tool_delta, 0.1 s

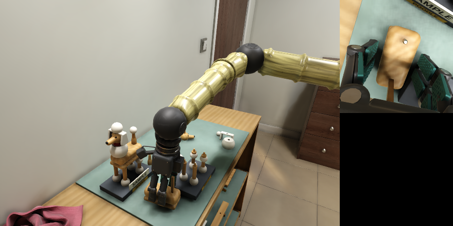R -13 498 529, -8 100 3, 38 0 93, 71. Camera 549, 1 42 91, 100 -2 0

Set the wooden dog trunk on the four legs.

R500500502500500500500
